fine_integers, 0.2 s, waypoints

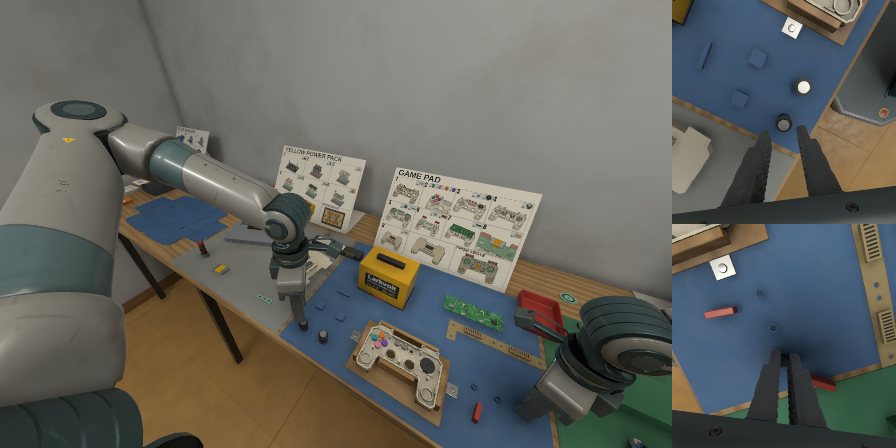R 413 -242 22, 0 0 -100, 81 -59 0, 10. L 408 236 80, 0 0 -100, -90 -44 0, 31. Base. Camera 137 33 546, 77 31 -56, 38 -93 0
41279,-24235,2206,27994,14246,16,980,40765,23552,7974,-26625,16636,-20,3142,0,0,0

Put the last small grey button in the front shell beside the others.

41246,-24244,2198,28003,14246,46,634,40763,23535,7987,-26637,16642,-29,3142,4,-1,-2
